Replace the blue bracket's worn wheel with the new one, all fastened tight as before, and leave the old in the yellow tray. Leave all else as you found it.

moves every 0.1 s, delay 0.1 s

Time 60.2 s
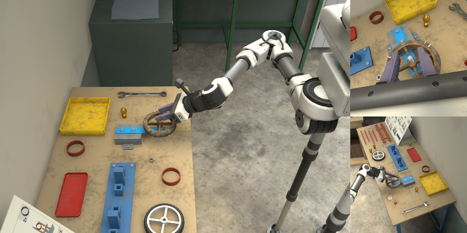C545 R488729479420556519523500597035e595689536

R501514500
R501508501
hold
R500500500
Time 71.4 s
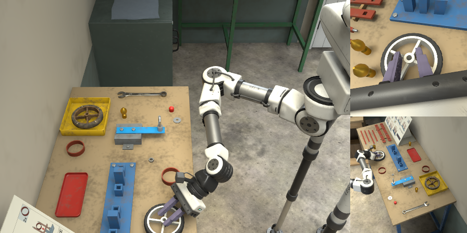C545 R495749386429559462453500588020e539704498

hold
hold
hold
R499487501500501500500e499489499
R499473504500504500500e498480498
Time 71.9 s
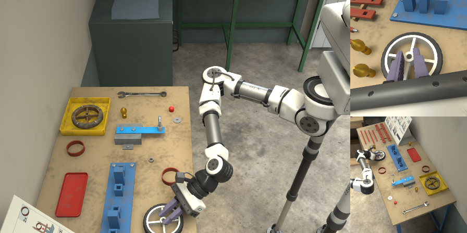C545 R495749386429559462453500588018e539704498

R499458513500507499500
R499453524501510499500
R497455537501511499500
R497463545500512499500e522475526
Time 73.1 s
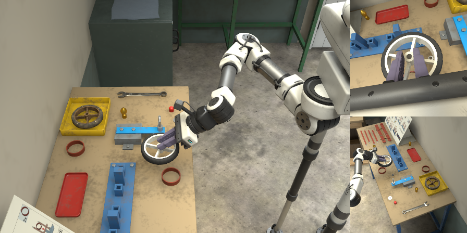C545 R491719438421561496495500600018e567685524

R496499560500512501500
R497501560501512501500
R497502559501512501500e536504514
R497502556500512501500e532505511
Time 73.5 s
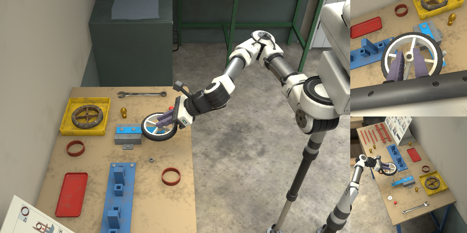C545 R489718462421560509511500599018e583687532

R497502545500509501500e526503508
R499502531500506501500
R499501516
hold
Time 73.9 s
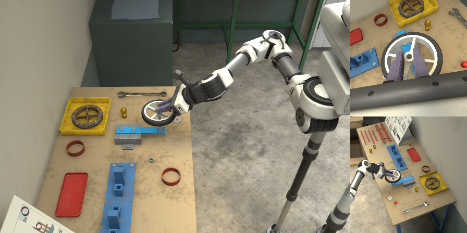C545 R488719479421559518523500597018e594689536

hold
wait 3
R501500499
hold
R501499500500501500500
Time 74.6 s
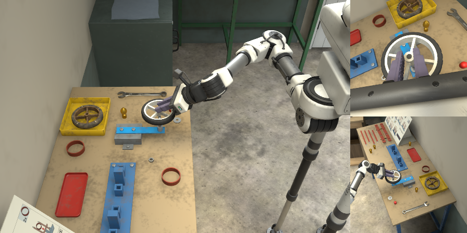C545 R488719479421559518523500597018e594689536

hold
hold
R500500500
R500502500
R501504499
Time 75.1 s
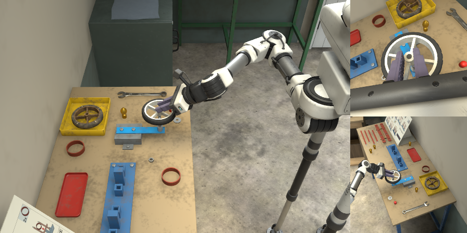C545 R488719479422559519524500597018e594689536

R502506499
R502507500
R501506500
R500503500
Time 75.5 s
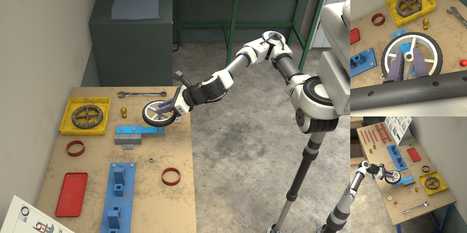C545 R489721479422559519524500597018e594690536

hold
R500500500
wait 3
R500506500
R500513500
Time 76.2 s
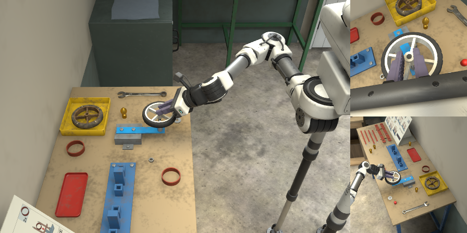C545 R489722479422559519524500597018e594691536

R500518500
R500518500
R500517500
R501516500
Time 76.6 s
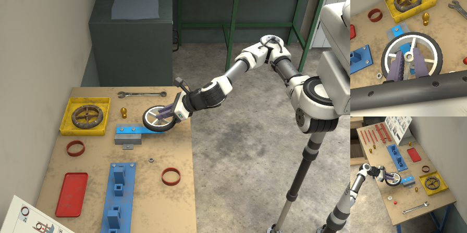C545 R488729479422559519524500597018e594695536

R501513500
R500509500
R500505500
hold
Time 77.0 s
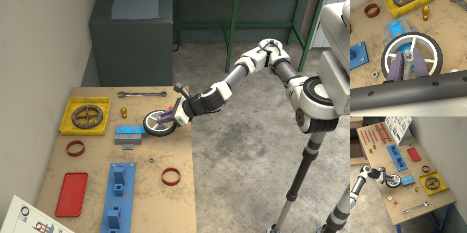C545 R489734479422559519524500597018e594699536

hold
R500501500500500500517
hold
hold
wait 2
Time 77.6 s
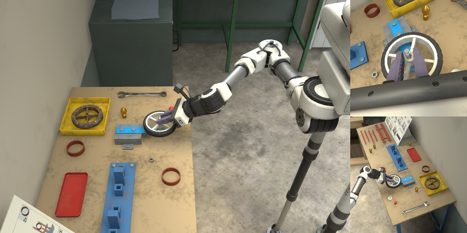C545 R489734479421559519524500597023e594699536

hold
hold
hold
R500488500e499489501
R501476500
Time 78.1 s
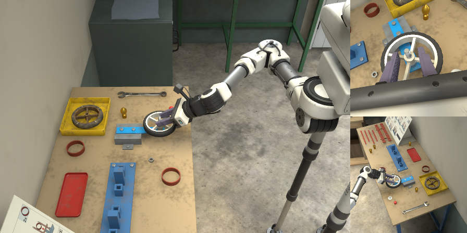C545 R489735479422559519524500597035e594699536

R504471503
R508478509500501500509
R519487523500503500500
R530499535500504500500e550500506
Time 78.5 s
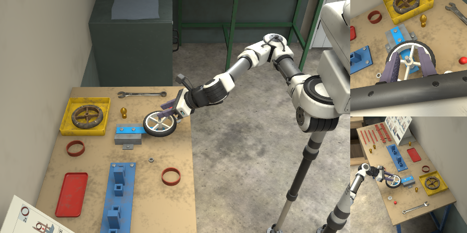C545 R491724481422559520524500597035e596693537

R535514540500505500500e557509504
R532528537500505500500e553517502
R524541529500505500500
R517547521500505500500
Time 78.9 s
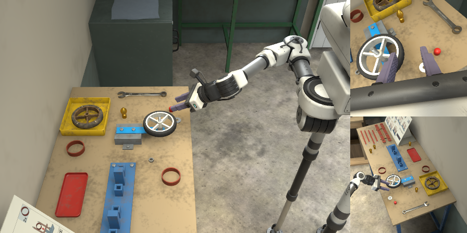C545 R504731497423559525531500595044e617696539

R509542511500504500500
R504531505500503500500
R501516501
hold
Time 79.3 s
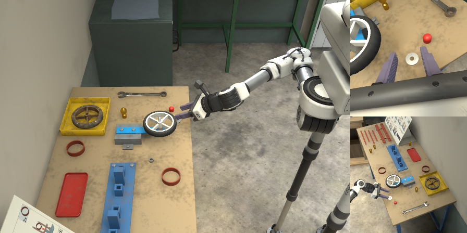C545 R507747501424558529536500593044e625708538

R500500500
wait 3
R495505502e496498501
R491511504e492502500
R491515504
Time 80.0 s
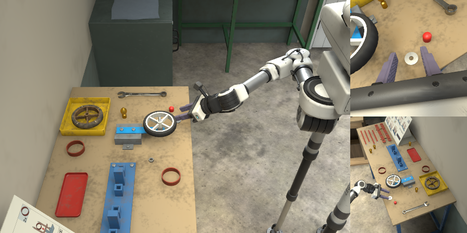C545 R506748501424559529536500593044e624709537

R494516502
R498514501
R500511500
R500506500
